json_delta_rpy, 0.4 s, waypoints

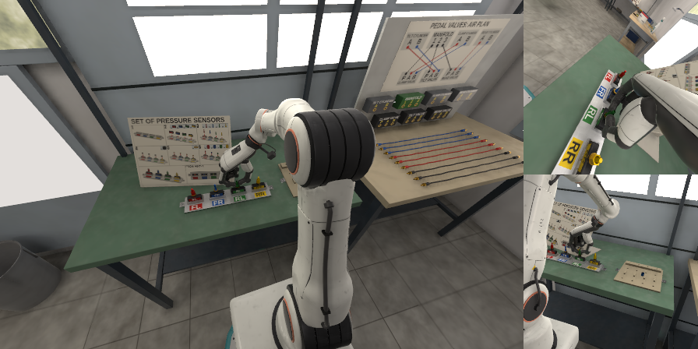R 558 72 915, -1 0 -100, 7 100 0, 0, tips 24 52 153, 27 81 156, 9 61 95, -14 57 85, -30 57 76. Base. Camera 20 132 1492, 68 -21 -70, -30 -95 0

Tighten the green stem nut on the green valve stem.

{"arm": {"position": {"x": -1.6, "y": -3.1, "z": 0.0}, "rotation": {"roll": 0.2, "pitch": -0.7, "yaw": -40.5}, "thumb": {"thumb_x": 2.1, "thumb_y": 13.5, "thumb_z": -5.7}, "index": {"index_x": 1.0, "index_y": -14.0, "index_z": -7.0}, "middle": {"middle_x": 0.0, "middle_y": 1.0, "middle_z": -4.8}, "ring": {"ring_x": -1.0, "ring_y": 1.2, "ring_z": -4.6}, "little": {"little_x": 0.1, "little_y": 0.8, "little_z": -2.7}}, "base": {"forward": 0.0, "left": 0.1, "turn_left": 0.0}}
